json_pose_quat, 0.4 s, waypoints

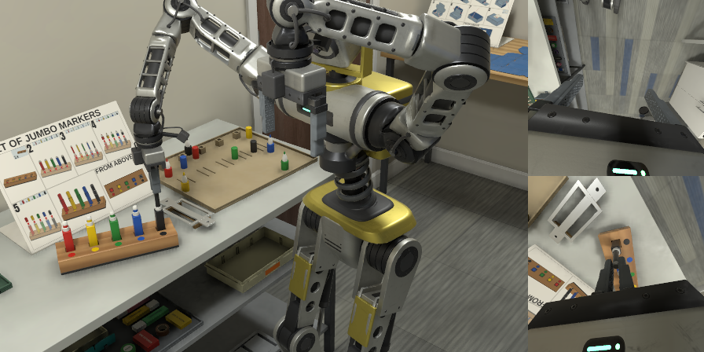R 359 -328 168, 0 0 -100, 28 96 0, 11. L 389 259 516, 0 0 -100, 0 100 0, 110. Base. Camera 971 969 935, -52 -71 -47, -79 61 -4
{"right": {"position": [0.359, -0.328, 0.168], "rotation": [0.001, -0.141, -0.990, 0.002], "gripper": 0.011}, "left": {"position": [0.389, 0.259, 0.516], "rotation": [0.000, 0.000, 1.000, 0.000], "gripper": 0.110}, "base": [0.000, 0.000, 0.000]}

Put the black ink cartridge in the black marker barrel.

{"right": {"position": [0.359, -0.328, 0.128], "rotation": [0.000, -0.141, -0.990, 0.002], "gripper": 0.000}}
